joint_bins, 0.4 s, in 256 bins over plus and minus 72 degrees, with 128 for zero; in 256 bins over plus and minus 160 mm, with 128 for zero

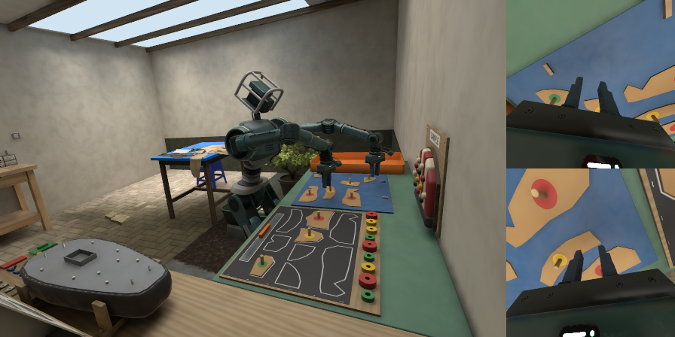R joints 101 8 -114 92 -79 68 -86, 424 13 86, -1 -1 -100, -25 -97 1, 29. L joints 93 25 -115 46 108 -76 -11, 622 270 85, -1 0 -100, -49 -87 0, 29. Torso joints 398. Base. Camera 852 -1281 559, -55 80 -25, 83 55 -10

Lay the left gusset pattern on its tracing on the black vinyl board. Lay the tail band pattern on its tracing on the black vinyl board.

128 128 128 128 128 128 128 68 128 128 128 127 128 128 128 68 128 122 157 139
